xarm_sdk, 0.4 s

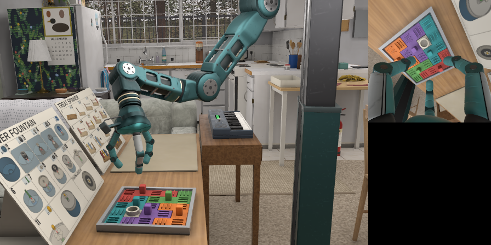R 394 394 943, 0 -1 -100, 58 -82 1, 68, tips 0 -42 152, 37 21 152, -37 21 152. Base. Camera 57 1227 1264, 22 -95 -23, -97 -22 -2
arm.set_servo_cartesian([393.6, 393.9, 942.7, 179.7, 0.1, 35.1])
arm.set_gripper_position(392)
arm.move_thumb(0.0, -42.4, 152.0)
arm.move_index(36.5, 21.1, 151.9)
arm.move_middle(-36.9, 21.3, 152.5)
base.move(0.0, 0.0, 0.0)

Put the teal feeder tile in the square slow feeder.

arm.set_servo_cartesian([393.6, 394.2, 967.7, 180.2, 0.0, 35.2])
arm.set_gripper_position(395)
arm.move_thumb(0.0, -42.2, 152.0)
arm.move_index(36.8, 21.0, 151.9)
arm.move_middle(-36.9, 21.7, 152.4)
base.move(-0.1, 0.0, 0.0)
